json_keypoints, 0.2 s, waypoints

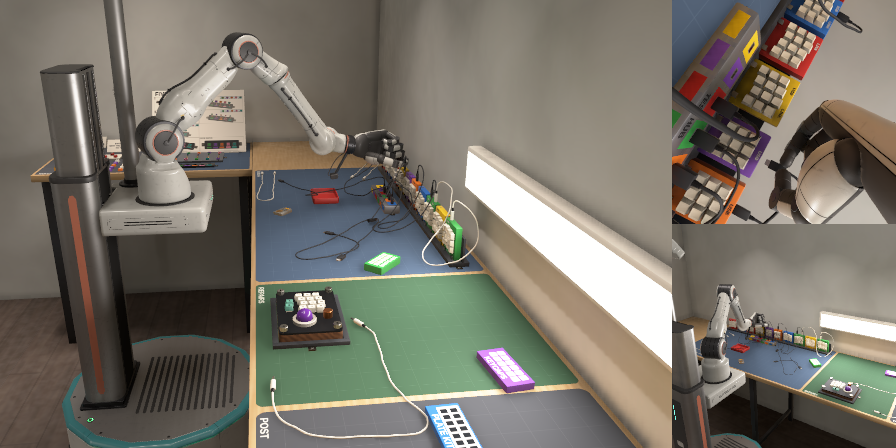R 839 182 142, 78 -59 -20, 60 80 -2, 0, tips 25 53 154, 26 78 156, 10 64 89, -14 62 79, -31 60 72. Base. Camera 352 -1754 659, 12 93 -35, 99 -12 1
{"arm": {"points": [744.7, 252.8, 166.6, 832.7, 174.3, 142.6, 844.6, 190.3, 142.1], "thumb": [24.6, 52.5, 154.5], "index": [26.3, 78.1, 156.4], "middle": [9.6, 64.3, 88.6], "ring": [-14.1, 61.6, 79.3], "little": [-31.2, 59.5, 71.8]}, "base": [0.0, 0.0, 0.000]}

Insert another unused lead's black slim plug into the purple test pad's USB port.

{"arm": {"points": [761.0, 258.1, 165.6, 844.6, 174.9, 141.3, 857.4, 190.2, 141.1], "thumb": [28.1, 71.0, 143.5], "index": [28.8, 64.5, 149.9], "middle": [9.6, 64.3, 89.2], "ring": [-14.2, 61.7, 79.7], "little": [-30.3, 59.5, 72.2]}, "base": [0.0, -0.1, 0.000]}
